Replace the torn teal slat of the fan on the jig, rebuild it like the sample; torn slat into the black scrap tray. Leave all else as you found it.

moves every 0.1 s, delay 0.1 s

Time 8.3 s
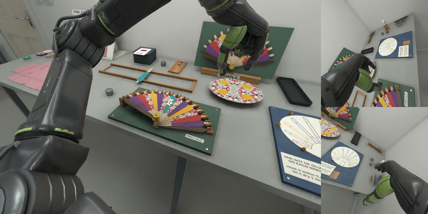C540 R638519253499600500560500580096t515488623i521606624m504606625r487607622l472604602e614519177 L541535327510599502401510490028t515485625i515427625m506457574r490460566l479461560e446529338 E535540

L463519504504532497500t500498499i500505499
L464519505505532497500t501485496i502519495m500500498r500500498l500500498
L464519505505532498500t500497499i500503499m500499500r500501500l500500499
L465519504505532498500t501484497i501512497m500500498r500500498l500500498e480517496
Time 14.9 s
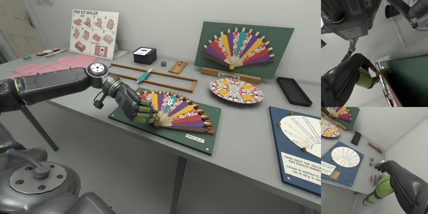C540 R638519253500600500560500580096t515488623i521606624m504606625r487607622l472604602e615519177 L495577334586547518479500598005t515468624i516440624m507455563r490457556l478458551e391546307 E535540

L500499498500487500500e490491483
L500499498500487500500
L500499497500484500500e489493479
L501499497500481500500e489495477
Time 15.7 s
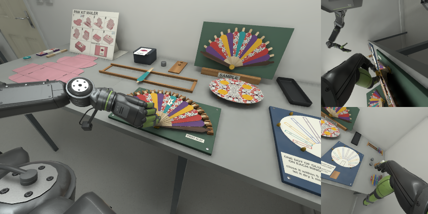C540 R638519253500600500560500580096t515488623i521606624m504606625r487607622l472604602e615519178 L495577334565547559433500574005t515468624i516440624m507455563r490457556l478458551e384540291 E535540

L501499498500489500500
L501499499500496500500
hold
L500500501
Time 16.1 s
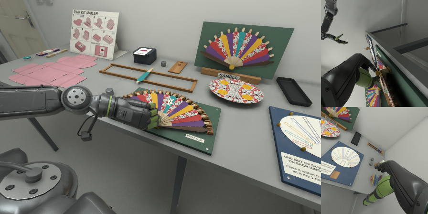C540 R638519253500600500560500580096t515488623i521606624m504606625r487607622l472604602e615519178 L495577333559547566425500567005t515468624i516440624m507455563r490457556l478458551e384537290 E535540

Lt503477491i503520492
Lt501492498i501507498
Lt500501500i500499500
Lt500503500i500497500
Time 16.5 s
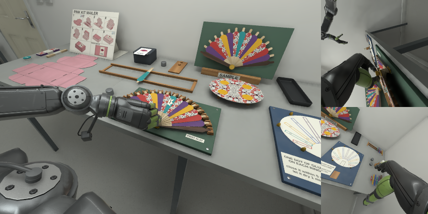C540 R638519253500600500560500580096t515488623i521606624m504606625r487607622l472604602e615519178 L495577333559547566425500567007t515469624i516439625m507455563r490457556l478458551e384537290 E535540

Lt500505500i500495500
Lt500508500i500492501m500501505r500502504l500501504
Lt500506500i500494501m500501506l500501503
Lt500503500i499497500m500500507r500502507l501502506
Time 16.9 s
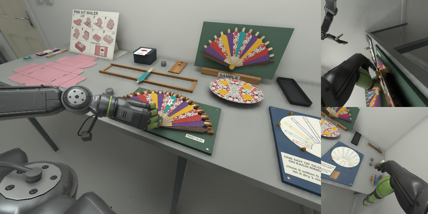C540 R638519253500600500560500580096t515488623i521606624m504606625r487607622l472604602e615519178 L495577333559547566426500567017t515476624i516431625m507456567r490458559l478459553e384537290 E535540

L500499500t500502500i499498500m500500506l500501503
L500495500m500500502l500500503
L500491500m500500502r500500502l500500502
L500489500m500500502r500500502
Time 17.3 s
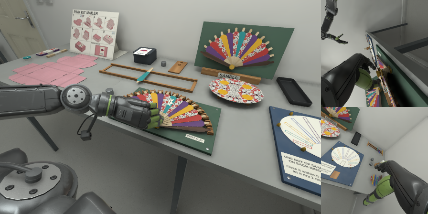C540 R638519253500600500560500580096t515488623i521606624m504606625r487607622l472604602e615519178 L495575333559547566426500567020t515477624i515429625m507456571r490459563l478460557e383537289 E535540

L500488501r500500502
L500492501m500500502l501500501
Lr500501501
L501499500
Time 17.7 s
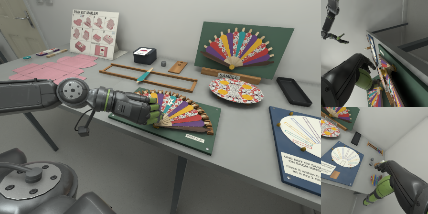C540 R638519253500600500560500580096t515488623i521606624m504606625r487607622l472604602e615519178 L495572333559547566425500567020t515478624i515429625m507457574r490460566l479460559e383536288 E535540

Ll500501501
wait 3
L500500501
L501500502
hold
hold
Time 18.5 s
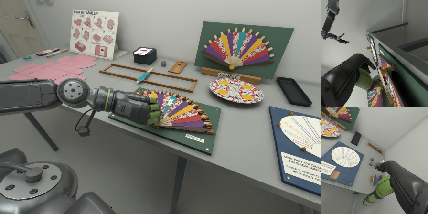C540 R638519253500600500560500580096t515488623i521606624m504606625r487607622l472604602e615519178 L496572334559547566426500567020t515478624i515429625m507457574r490460566l478461560e384536289 E535540

hold
Lt500501500i500498500m499500501
Lt500508502i501490502m499499511
Lt500520502i501478502m498488533
Lt500529500i505472500m499459548
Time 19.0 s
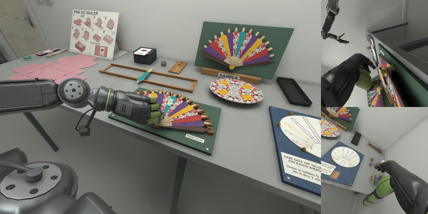C540 R638519253500600500560500580096t515488623i521606624m504606625r487607622l472604602e615519178 L496572334559547566426500567034t515486626i515418628m506456586r490460566l478461560e384536289 E535540

Lt501527497i507477497m500445540
Li507487497m502451519
Lm502471502
Lt500502499i502497499m501487499
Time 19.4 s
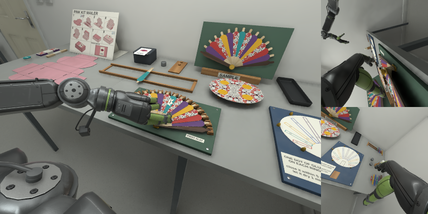C540 R638519253500600500560500580096t515488623i521606624m504606625r487607622l472604602e615519178 L496572334559547566425500567096t515511623i522396625m506402626r490460566l478461560e384536289 E535540

hold
L500500500499500501500t500489501i501512501m500512500
L500499501496500504500t500483501m500512500
L501498501493500506500t500484501i500512500m500512500
